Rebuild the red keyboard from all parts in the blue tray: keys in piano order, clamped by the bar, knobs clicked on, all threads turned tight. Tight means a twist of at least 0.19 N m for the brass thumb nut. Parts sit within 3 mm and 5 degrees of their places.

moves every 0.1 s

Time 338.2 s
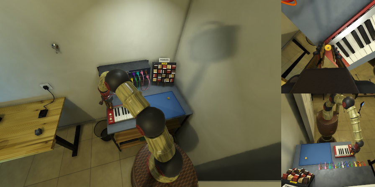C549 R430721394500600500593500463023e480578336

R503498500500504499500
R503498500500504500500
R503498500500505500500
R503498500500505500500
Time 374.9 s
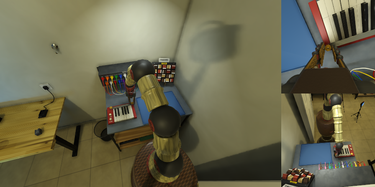C549 R481721409500600500400500497024e507572344

hold
hold
R501498499500500500495
hold
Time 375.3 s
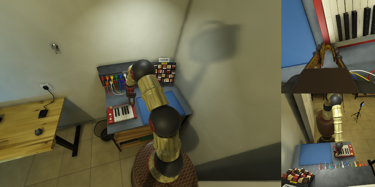C549 R482721409500600500400500491023e507572344

hold
hold
R501498499500510499500
R501498499500523499500
R501498499500541500500
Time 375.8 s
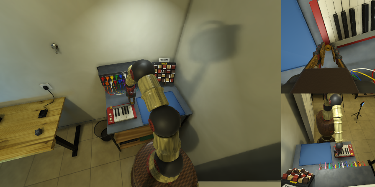C549 R482721409500600500400500505023e507572344

R501498499500555500500
R501498499500562499500
R501498499500561499500
R501498499500548499500
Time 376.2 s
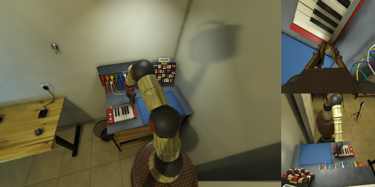C549 R482721409500600500433500574023e507572344

R501498499500533500500
R501498499500524500500
R501498498499522500500
R501498498499521500500
